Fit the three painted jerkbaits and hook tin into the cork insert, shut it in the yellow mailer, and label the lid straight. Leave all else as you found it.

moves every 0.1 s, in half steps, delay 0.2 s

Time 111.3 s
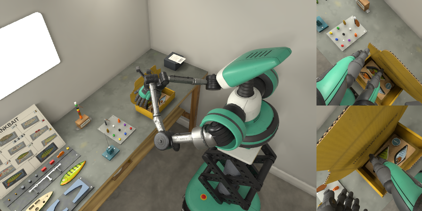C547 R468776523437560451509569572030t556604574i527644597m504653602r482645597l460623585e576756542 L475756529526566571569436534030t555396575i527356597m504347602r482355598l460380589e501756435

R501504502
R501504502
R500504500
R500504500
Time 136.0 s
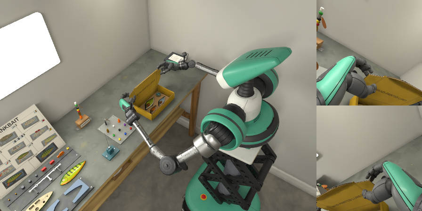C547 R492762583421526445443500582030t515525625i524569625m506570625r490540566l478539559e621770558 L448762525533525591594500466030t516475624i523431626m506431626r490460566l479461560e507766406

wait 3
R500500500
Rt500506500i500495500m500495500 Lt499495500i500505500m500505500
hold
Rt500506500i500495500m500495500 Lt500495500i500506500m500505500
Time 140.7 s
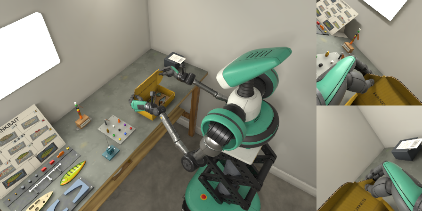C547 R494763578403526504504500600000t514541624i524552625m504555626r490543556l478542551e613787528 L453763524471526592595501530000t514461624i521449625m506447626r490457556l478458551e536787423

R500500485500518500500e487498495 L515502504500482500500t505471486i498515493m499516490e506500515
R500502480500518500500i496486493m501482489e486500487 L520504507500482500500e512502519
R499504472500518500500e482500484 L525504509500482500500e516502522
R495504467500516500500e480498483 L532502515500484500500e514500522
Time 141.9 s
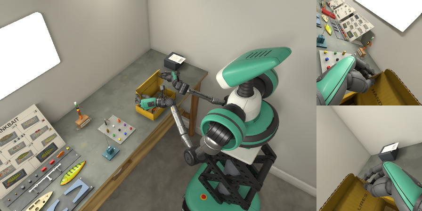C547 R494764572410526535536500593000t518542624i528556626m501554624r490543556l478542551e606786524 L460764525443526578581500559000t518460624i528447626m505448625r490457556l478458551e540787431

R508508468e522502517 L531510502e488500472
R515516463e530502524 L540518496e485500461
R517522462e530504515 L542524495e485500459
R516528465e530508500 L538530497e493502464
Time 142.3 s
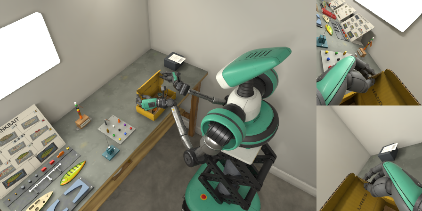C547 R496764570410526535536499593000t518543624i528556626m501555625r490543556l478542551e608786526 L462764523443525578581500559000t518460624i528447626m505448625r490457556l478458551e539787428

R512534467e529508492 L536536498e507504471
R511538469 L534542499
R510542472 L530546500e528510479
R505546476 L524548501e530510483
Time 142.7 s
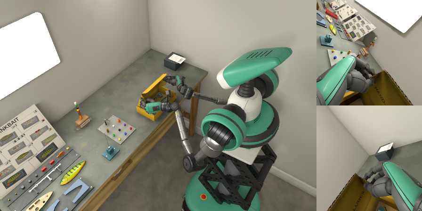C547 R502768565409524535536499593000t518544623i529557626m500556625r490543556l478542551e615787527 L468768519443524579581501558000t518459624i529446626m505447626r490457556l478458551e538788420

R503548481 L520550500
R504546490 L510548498
R509540496 L505544491i490517493
R507526501 L501530493
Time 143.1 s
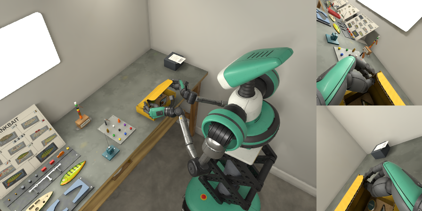C547 R506775562409524534535499594000t518544623i529558626m500555625r490543556l478542551e621789525 L472775516443524579581501558000t518459624i530446626m505446626r490457556l478458551e543789415

R501518502t502528486i492485494
Lm500515492
Rt503529485m505487493
L498502501500500500500
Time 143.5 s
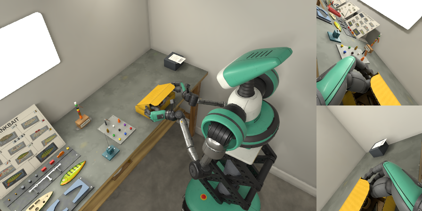C547 R508780562409524533533499594000t517542624i528555626m501555625r490543556l478542551e625789525 L473779514445524580582501557000t518460624i524447626m505447626r490457556l478458551e545790412

hold
Rt502530484m498486492
R498504501t501529485i498487495m496485492
Lt501471486i497515494m501513493
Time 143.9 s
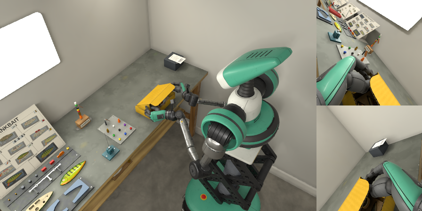C547 R508780562409525532533499594000t519542624i523555626m509555625r490543556l478542551e625789525 L473779514443523579582501558000t517461624i523447626m503448626r490457556l478458551e545790412

Rt501530484i498488495m498486492 L498500501500500500500
hold
Ri497489496m498485492 Li495513494
Rm501488494
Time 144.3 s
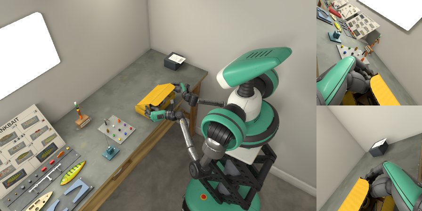C547 R508780562409525532533499594000t519542624i525555626m507555625r490543556l478542551e625789525 L473779514443523579581502558000t517461624i525448626m501448625r490457556l478458551e545790413

Rt501529485i497490496m502489495 Lt500481492i497507497m503509495
Lt500497499i500501500m501501499
Rt500530484m499486493 Lt500501500i502500500m500499500
Lt500502500i501499500m499498500
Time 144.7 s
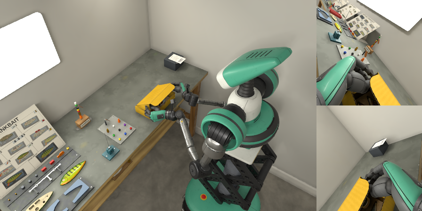C547 R508780561409526532533499594000t519542624i525555626m506555625r490543556l478542551e625789525 L473779514443523579581502558000t517461624i524447626m501448625r490457556l478458551e545790413

Lt500502500i501498500m499498500
Rm502490495 Lt500502500i500497500m499498500
Lt499507500i500487500m501492500r500501502l500501501
Lt499509500i499486500m502489500r500502506l501502505
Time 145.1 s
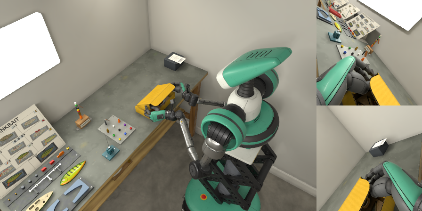C547 R508780562409526532533499594000t518542624i524555626m502554625r490543556l478542551e625789525 L473779514443523579581501558004t517464624i526446626m501446625r490457556l478458551e545790413

Ri498490496m501488494 L500500500t499507500i499491499m504490500r500502504l500501504
Lt499503500i498497499r500501507l500501503
Lm503497500r500501505l501502503
Li499500500m502499500r500501505l501502503
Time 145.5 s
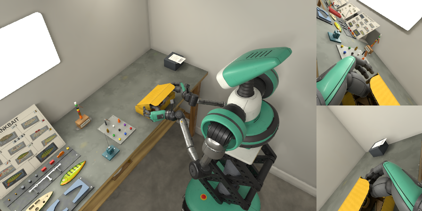C547 R508780562409526532533499594000t519542624i525556626m505555625r490543556l478542551e625789525 L473779514443523579582501558023t516472624i525433626m503436625r490459560l478460554e545790412

Ri497491497m500487493 Lr500500502
Lr500500501
Ll500499501
hold
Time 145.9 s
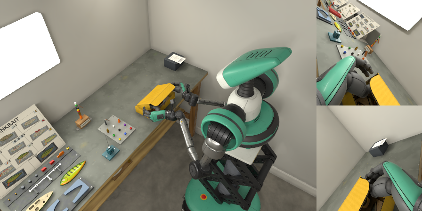C547 R508780562409526532533499594000t519542624i525556626m504555625r490543556l478542551e625789525 L473779514443523579582501558024t515473624i524433626m506434625r490460566l479462558e545790412

L502502499499500498500l500499501
L508506494498502496500l500500501
L517506484498504494500
L529500472
Rt500530484i498490496m501488494 L530492459
L518484445
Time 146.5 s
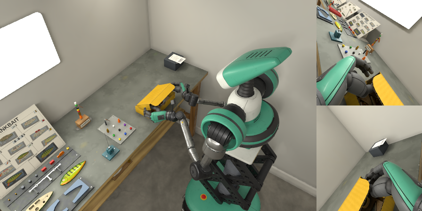C547 R508780562409526532533499594000t519542624i525556626m504555625r490543556l478542551e625789525 L475780513445525580582500557024t515473624i524433626m506434625r490460566l478461559e546790410

L499478437e499486437
Ri497491497m500486493 L483476440e488482440
L469470452496504502500e474478450
R498502501 L461458475485516506500
